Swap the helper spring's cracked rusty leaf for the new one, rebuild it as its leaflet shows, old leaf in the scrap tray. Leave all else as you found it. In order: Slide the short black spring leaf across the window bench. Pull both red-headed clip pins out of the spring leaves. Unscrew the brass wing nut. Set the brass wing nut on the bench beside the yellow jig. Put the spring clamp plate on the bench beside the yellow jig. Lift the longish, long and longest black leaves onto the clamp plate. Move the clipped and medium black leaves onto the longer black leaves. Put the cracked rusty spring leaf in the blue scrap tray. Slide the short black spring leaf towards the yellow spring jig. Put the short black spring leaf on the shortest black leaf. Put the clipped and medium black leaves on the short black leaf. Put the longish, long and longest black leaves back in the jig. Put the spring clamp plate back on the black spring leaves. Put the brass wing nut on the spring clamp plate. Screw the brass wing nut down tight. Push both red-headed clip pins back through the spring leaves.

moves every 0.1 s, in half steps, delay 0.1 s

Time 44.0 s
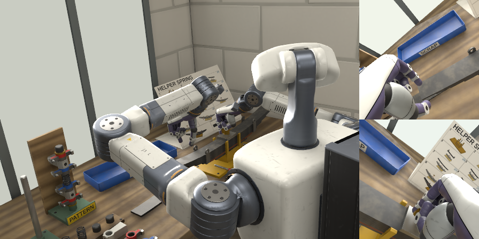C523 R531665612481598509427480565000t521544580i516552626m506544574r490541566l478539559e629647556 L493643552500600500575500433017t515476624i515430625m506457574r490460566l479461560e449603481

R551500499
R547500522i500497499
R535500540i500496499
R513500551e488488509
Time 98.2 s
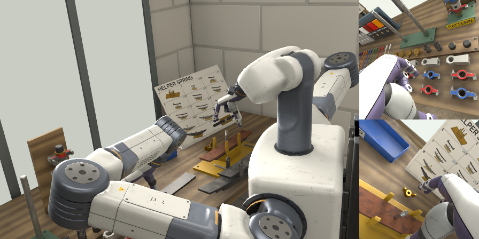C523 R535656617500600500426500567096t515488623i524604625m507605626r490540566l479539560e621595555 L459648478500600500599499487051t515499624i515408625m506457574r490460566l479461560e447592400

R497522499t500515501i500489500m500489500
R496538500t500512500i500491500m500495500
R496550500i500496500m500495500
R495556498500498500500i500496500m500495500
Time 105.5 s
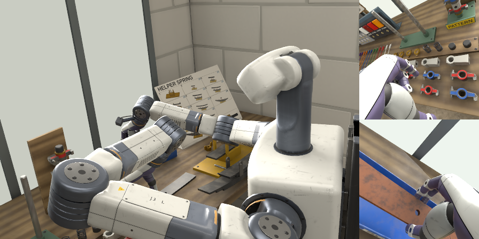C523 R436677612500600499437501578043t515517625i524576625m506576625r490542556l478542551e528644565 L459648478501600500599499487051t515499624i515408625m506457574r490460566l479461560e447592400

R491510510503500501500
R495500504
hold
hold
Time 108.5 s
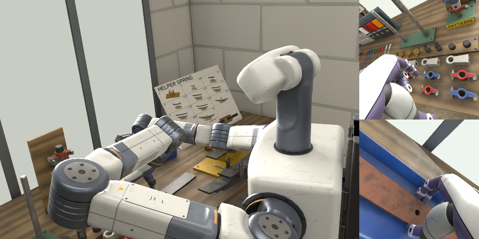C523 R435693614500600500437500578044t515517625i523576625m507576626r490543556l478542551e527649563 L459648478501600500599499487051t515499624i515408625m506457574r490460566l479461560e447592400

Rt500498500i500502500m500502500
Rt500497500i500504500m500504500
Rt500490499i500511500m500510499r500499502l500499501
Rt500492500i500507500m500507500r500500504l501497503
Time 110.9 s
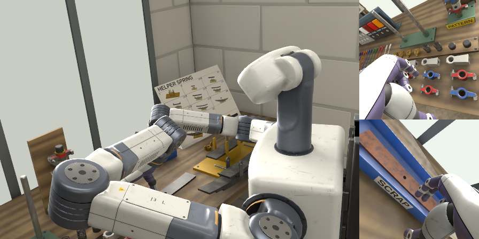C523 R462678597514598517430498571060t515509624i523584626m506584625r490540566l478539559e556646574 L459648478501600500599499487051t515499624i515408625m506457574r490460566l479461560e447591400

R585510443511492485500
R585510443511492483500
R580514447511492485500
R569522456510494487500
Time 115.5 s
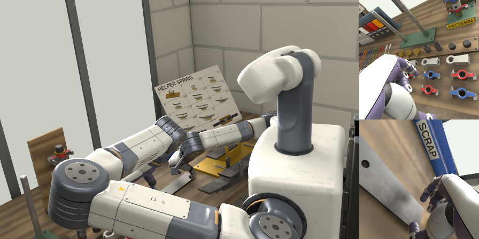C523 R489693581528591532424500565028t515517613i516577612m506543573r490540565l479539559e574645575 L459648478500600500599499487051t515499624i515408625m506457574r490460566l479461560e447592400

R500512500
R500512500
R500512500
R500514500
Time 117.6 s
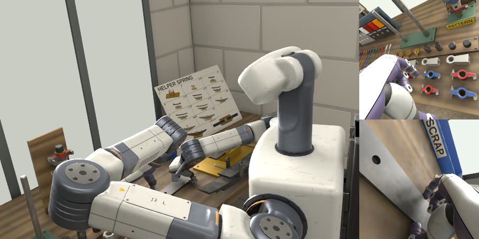C523 R489699581527591533424499565027t515518607i516578607m506543569r490540561l479540555e574646575 L459648478500600500599500487051t515499624i515408625m506457574r490460566l479461560e447592400

R502504499
R501496497m500500497r500501497l500501498
R501488497
R500476500t502516495m501500497l500501498
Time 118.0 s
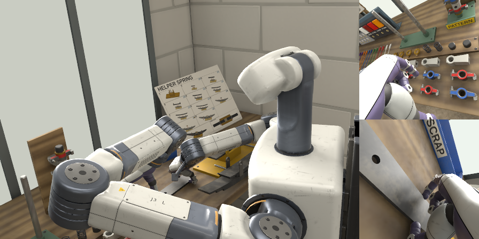C523 R490698581528591532424500565027t516518607i517577608m506543565r491541557l479540552e574646575 L459648478501600500599499487051t515499624i515408625m506457574r490460566l479461560e447592400

R501470502m500501498r499501499
R505472509
R510478520500498500500
R516486530t499516494m500501499r500502499l500501499
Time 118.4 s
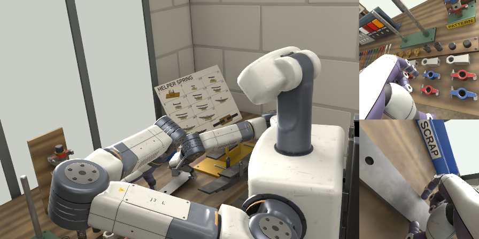C523 R490693582527591532423500564027t518518608i517577608m506544563r490541557l479541551e576643575 L459648478501600500599499487051t515499624i515408625m506457574r490460566l479461560e447592400

R520492535500496500500
R524496540
R524496540500498500500
R523498538500498500500
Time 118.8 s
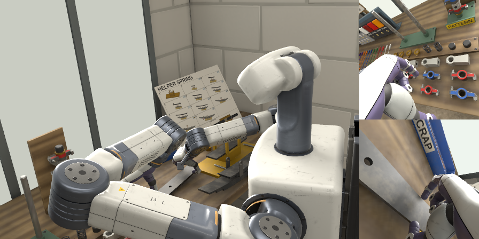C523 R495693590527591533422500563027t518519608i517577608m506545562r490543556l478542551e583638576 L459648478501600500599499487051t515499624i515408625m506457574r490460566l479461560e447592400

R523496538500496500500
R523496538
R523496538500498500500
R523498536500498500500
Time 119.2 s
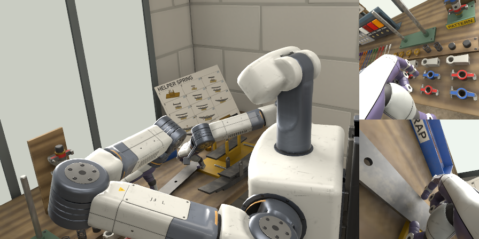C523 R500692599526591533421500561027t518519608i517577608m506545562r490543556l478542551e588632576 L459648478501600500599499487051t515499624i515408625m506457574r490460566l479461560e447592400

R519498531500498500500
R513502523500498500500
R510512513t501513496i501489497
R504514505t501508499i500493500
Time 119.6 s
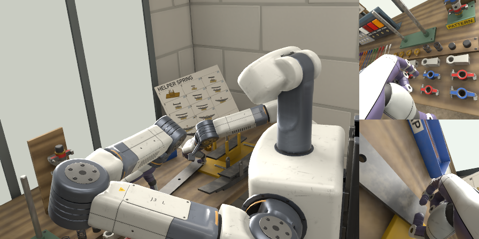C523 R503693604525591534420500560003t517535602i519560602m506545562r490543556l478542551e591629575 L459648478500600500599500487051t515499624i515408625m506457574r490460566l479461560e447592400

R501510502t500493504i499501505m500498512r500497510l501497509
Rt500493504i499501505
Rt500496503i500500504
Rt500501502i500498503
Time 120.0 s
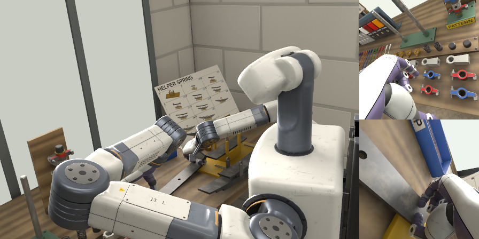C523 R503694604525591534420500560003t518532606i519558606m506543573r490540565l479539559e591629575 L459648477500600500599500487051t515499624i515408625m506457574r490460566l479461560e447592400

Rt500503501i500497502
R502508499t500504500i500496501
R501502502500500500500t500504500i500496500
Rt500504500i500496500
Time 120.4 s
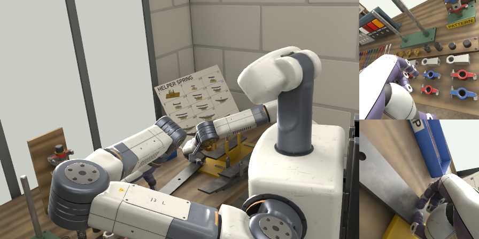C523 R502693604525591534420499560000t518536606i519554607m506543574r490540566l479539559e591629575 L459648478500600500599499487051t515499624i515408625m506457574r490460566l479461560e447592400

Rt500503500
Rt500503500
Rt500504500
R499502498t500492500i498512500
R499498496t499480501i497525499
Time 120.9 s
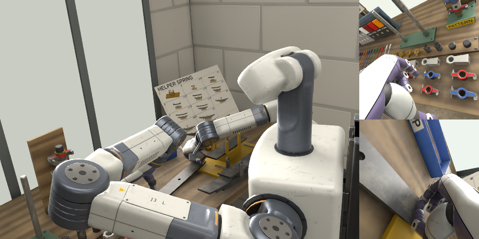C523 R502693604525591534420499560000t517539606i519554607m506543574r490540566l479539559e591629575 L459648478500600500599500487051t515499624i515408625m506457574r490460566l479461560e447592400

R495490493t497471507i496533507
R492480490498500501500t497479506
R486474480497500503500t498489505i499509505
R476474466490500508500t500497502i500499502
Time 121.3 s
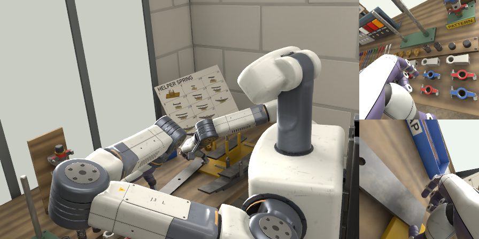C523 R501691603525591533420500560037t515512613i515586614m506543574r490540566l479539559e591629575 L459648478500600500599499487051t515499624i515408625m506457574r490460566l479461560e447592400

R465474454482500514500t499499501i500497501
R455474440473500519500t501500500
R450476432467500521500
R450476433468500523500t501500500
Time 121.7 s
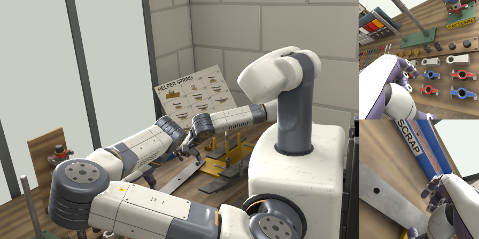C523 R492685589512598517420500560038t515510614i515583615m506543574r490540566l479539559e588631576 L459648478500600500599500487051t515499624i515408625m506457574r490460566l479461560e447592400

R455480440471500520500
R467486455478500515500
R478492472487500510500
R491496488493500505500
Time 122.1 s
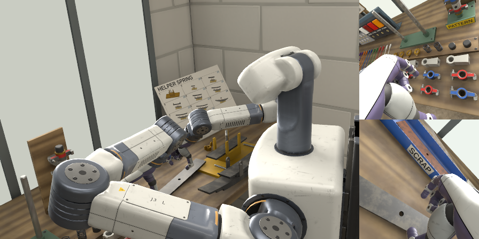C523 R484682579501600501420501560038t515510614i515583615m506543574r490540566l479539559e586633576 L459648478500600500599499487051t515499624i515408625m506457574r490460566l479461560e447592400

hold
R500500500
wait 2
Rt500499501i500502502m500500502
Rt501494506i502508507m499502516
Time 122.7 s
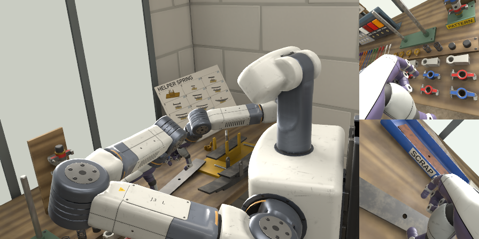C523 R484682578501600500420501560038t515510614i515583615m506543574r490540566l479539559e586633576 L459648478500600500599499487051t515499624i515408625m506457574r490460566l479461560e447592400

Rt501487509i504516509m499516536
Rt499482507i505515506m500547545
Rt498485503i506510503m501558532
Rt500491500i505506500m501538513
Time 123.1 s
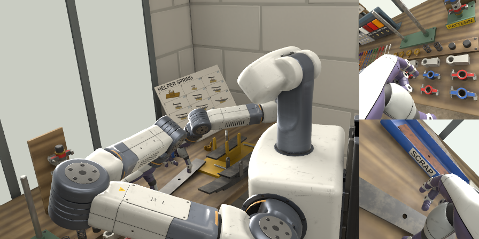C523 R484682578501600500420501560087t515491624i520602625m506585624r490540566l479539559e586633576 L459648478500600500599499487051t515499624i515408625m506457574r490460566l479461560e447592400

Rm501521501
Rt500499500
hold
Rt500502501i500498501m500498500
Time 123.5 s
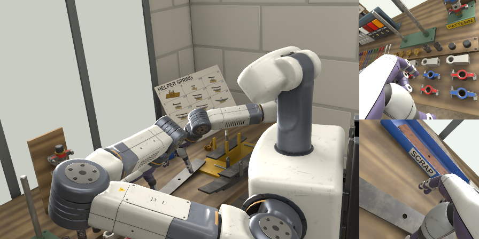C523 R484682578501600500420501560096t515488623i524606624m507606625r490540566l479539559e586633576 L459648478500600500599499487051t515499624i515408625m506457574r490460566l479461560e447592400

R500506500t500513501i500488501m500488500
R500514500502500499500
R500526500504500500500t500512500i500489500m500489500
R500536500506500500500t500508500i500494500m500494500
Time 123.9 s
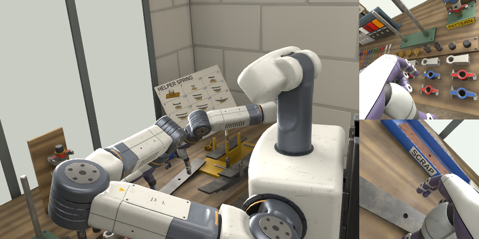C523 R483684578501600501420500560077t515501624i523593625m506593625r490540566l479539559e586634576 L459648478500600500599499487051t515499624i515408625m506457574r490460566l479461560e447592400

R500538500t500514500i500493500m500492499r500500499l500501499
R500534500502500499500t500504500i500496500m500495500r500500501l500501500
R500530500t500503500i500499500m500498500r500500501
R500526500t500497500i500498500m500499500l500500501
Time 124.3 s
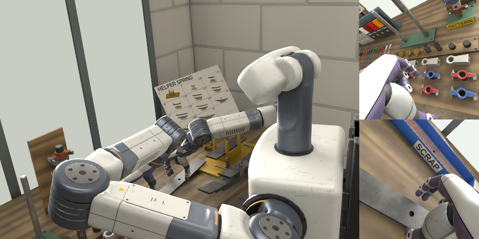C523 R484692578501600503420499560062t515510624i523587626m506586625r490540566l479540559e585636576 L459648478500600500599499487051t515499624i515408625m506457574r490460566l479461560e447592400

R500518500m500499500
R500512500
R500508500
hold
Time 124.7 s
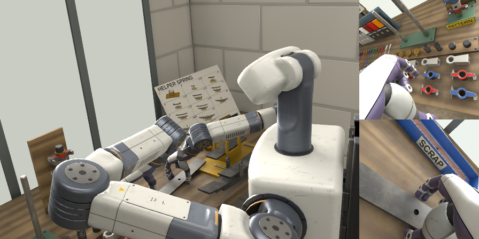C523 R483694579501600503420499560062t515508624i523585626m506585625r490540566l479539560e585637576 L459648478500600500599499487051t515499624i515408625m506457574r490460566l479461560e447592400

hold
Rt500505500i500495500m500495500
hold
Rt500505500i500496500m500495500
Rt500505500i500495500m500495500
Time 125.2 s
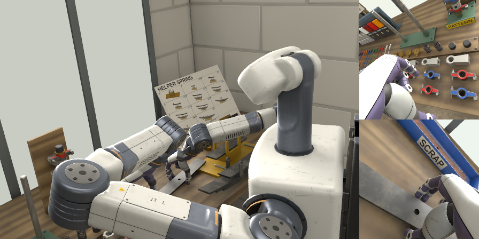C523 R484694578501600503420499560056t515510624i523581626m506581625r490540566l479539560e585637576 L459648478500600500599500487051t515499624i515408625m506457574r490460566l479461560e447592400

Rt500505500i500495500m500495500
Ri500495500m500498500
Rt500505500i500501500m500501500
Ri500501500
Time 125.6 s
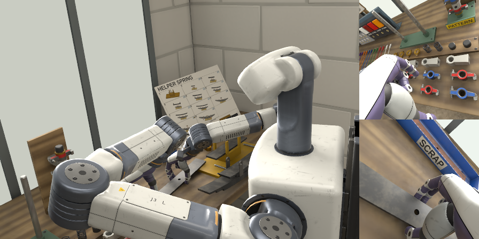C523 R483694578501600503420499560049t515514624i523578626m506579626r490540566l479539560e585637576 L459648478500600500599499487051t515499624i515408625m506457574r490460566l479461560e447592400

Rt500505500
R500502500t500505500
Rt500505500
Rt500501500
Rt501512498i500494499m500494498r500500499l500500499
Rt503528493i499485497m500486496r500500497l500500497
Rt504542485i498478495m499479493l501500497
Rt504542485i498478495r500500497
Rt504543484i498477495m499479494r500500497l501501498
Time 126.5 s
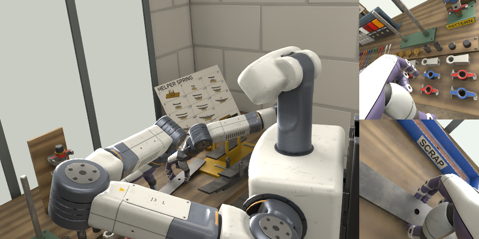C523 R484694578501600503420499560044t515518624i523577625m506577625r490540564l479539557e585637576 L459648478500600500599500487051t515499624i515408625m506457574r490460566l479461560e447592400

Rr500500497l501500498
Rr500500497l500500498
Rr500500497l500500498
hold
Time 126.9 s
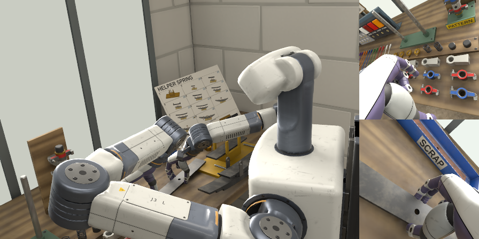C523 R484694578501600503420499560043t515518624i523577625m506577625r490540560l479540554e585637576 L459648478500600500599500487051t515499624i515408625m506457574r490460566l479461560e447592400

Rr500501497l500501498
hold
hold
Rr499501499l500501499
R498500501
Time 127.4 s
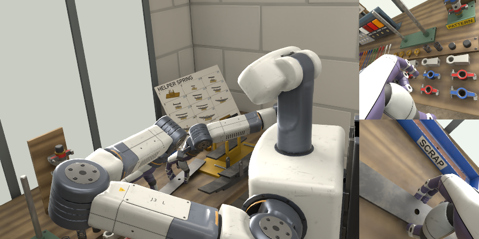C523 R484694578501600503420499560043t515518624i523577625m506577625r490541557l478542552e585637576 L459648478500600500599500487051t515499624i515408625m506457574r490460566l479461560e447592400

R498498501
R498494501r500502499
R497490497
R490486491
R483482485
R476480477
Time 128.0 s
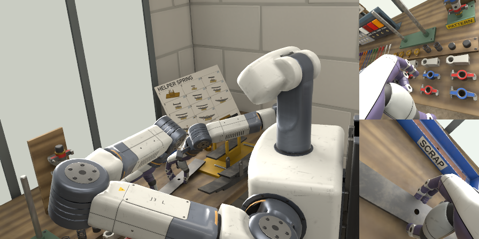C523 R482694577501600503420499560043t515519624i524577625m506577625r490543556l478542551e583638576 L459648478501600500599499487051t515499624i515408625m506457574r490460566l479461560e447592400

R475472473
R475462475
R482452481
R489440487500502500500
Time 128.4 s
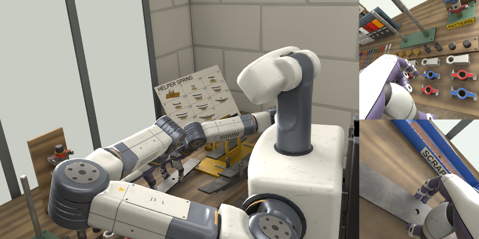C523 R477689573501600503420499560043t514519624i524577625m506577625r490543556l478542551e578642576 L459648478501600500599499487051t515499624i515408625m506457574r490460566l479461560e447592400

R495428493
R499422498498502501500e490476506
R502418499499502503500
R502416499
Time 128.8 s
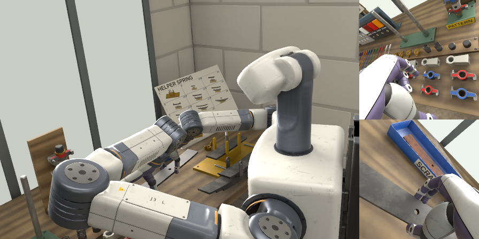C523 R476675572501600502421499561043t515519624i524577625m506577625r490543556l478542551e576638577 L459648478501600500599499487051t515499624i515408625m506457574r490460566l479461560e447592400

R502418499500502500500
R508426505498502501500
R521440515498502501500
R539456530
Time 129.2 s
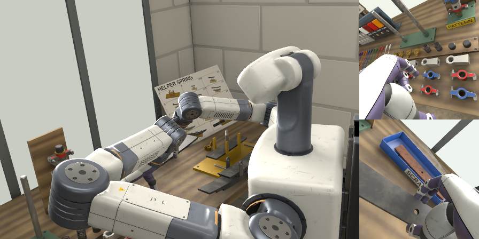C523 R477660572500600501422499562043t515519624i524577625m506577625r490543556l478542551e575635577 L459648478501600500599499487051t515499624i515408625m506457574r490460566l479461560e447592400

R554472539500502500500
R568486549499504503500
R575494555
R578496558
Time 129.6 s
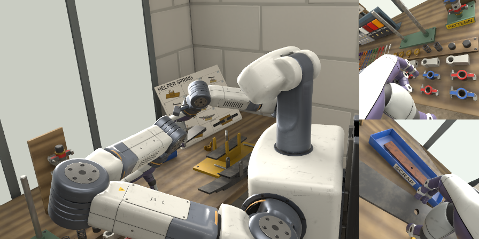C523 R489656581499600501423499564043t514519624i524577625m506577625r490543556l478542551e592623575 L459648478501600500599499487051t515499624i515408625m506457574r490460566l479461560e447592400

R577494556498502501500
R577494556
R577494556
R576494556501502502500e556446457
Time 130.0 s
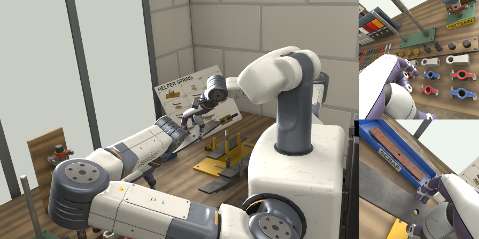C523 R505656593499600500423499564043t514519624i524577625m506577625r490543556l478542551e609607567 L459648478501600500599499487051t515499624i515408625m506457574r490460566l479461560e447592400

R576494558499504503500e549460460
R578496558e543468462
R576496556e536476467
R569498550500502500500
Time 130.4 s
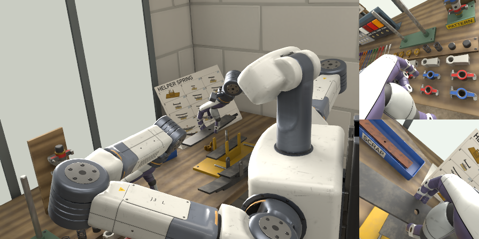C523 R521656606498600499425499566043t514519624i524577625m506577625r490543556l478542551e618600559 L459648478501600500599499487051t515499624i515408625m506457574r490460566l479461560e447592400

R560502545
R547508538500502500500
R532512526
R519510516
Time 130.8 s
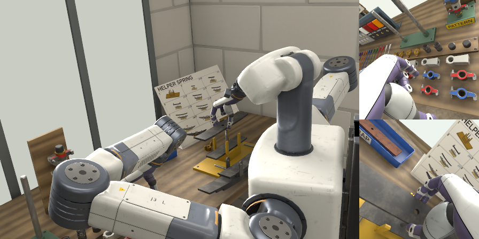C523 R532659615497600499425499566043t514519624i524577625m506577625r490543556l478542551e621599556 L459648478501600500599499487051t515499624i515408625m506457574r490460566l479461560e447592400

R509504507
hold
hold
hold
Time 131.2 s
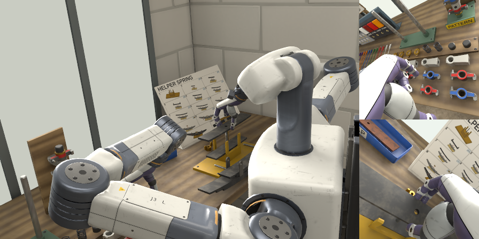C523 R534660617498600499425499566043t514519624i524577625m506577625r490543556l478542551e621599556 L459648478501600500599499487051t515499624i515408625m506457574r490460566l479461560e447592400

hold
Rt506543483
R500492496
hold
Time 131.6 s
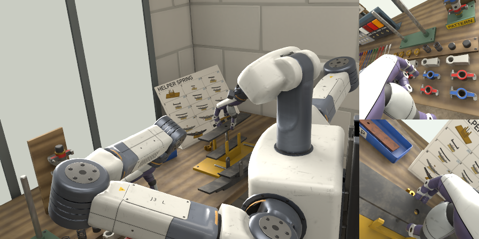C523 R534660617498600499425499566043t514519624i524577625m506577625r490543556l478542551e621599556 L459648478501600500599499487051t515499624i515408625m506457574r490460566l479461560e447592400

hold
hold
hold
R501496497
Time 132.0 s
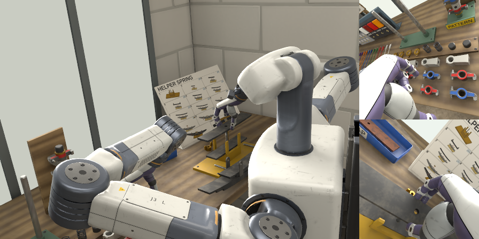C523 R534660616498600499425499566043t515519624i524577625m506577625r490543556l478542551e621599556 L459648478501600500599499487051t515499624i515408625m506457574r490460566l479461560e447592400

R501498497
R502502499501500497500
R502504499501498497500
R499506498
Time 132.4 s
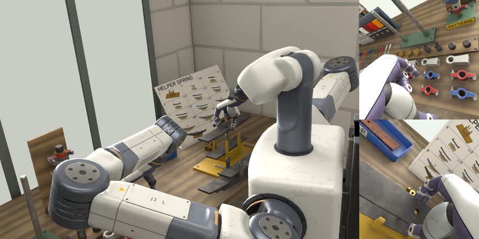C523 R534662616499600499425500566043t515519624i524577625m506577625r490543556l478542551e621599556 L459648478501600500599499487051t515499624i515408625m506457574r490460566l479461560e447592400

R499504498
R501504497
R501504497
R501506497
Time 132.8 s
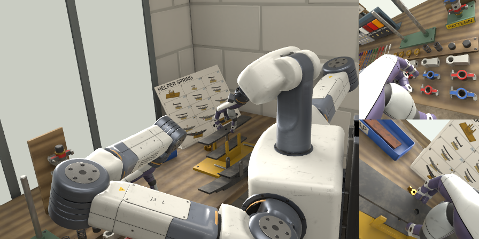C523 R534664616499600499425500566043t515519624i524577626m506577625r490543556l478542551e621599557 L459648478501600500599499487051t515499624i515408625m506457574r490460566l479461560e447592400

R499506498
R499506498
R499506498
R501506497
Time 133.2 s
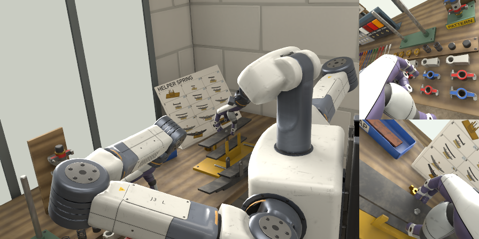C523 R534667616499600499425500566043t515519624i524577626m506577625r490543556l478542551e620599557 L459648478501600500599499487051t515499624i515408625m506457574r490460566l479461560e447592400

R501504497
R499504498
R499504498
R500506500
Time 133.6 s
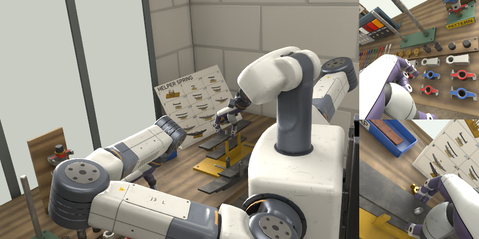C523 R534669616499600499425500566043t515519624i524577626m506577625r490543556l478542551e620600558 L459648478501600500599499487051t515499624i515408625m506457574r490460566l479461560e447592400

R501506497t504542483m499478492
R501506497
R499506498
R499506498
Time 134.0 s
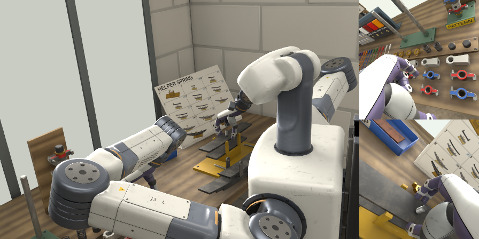C523 R534672616499600499425500566043t515519624i523577626m506577625r490543556l478542551e620600558 L459648478501600500599499487051t515499624i515408625m506457574r490460566l479461560e447592400

R499504498
R501504497
R502506499
R502506499
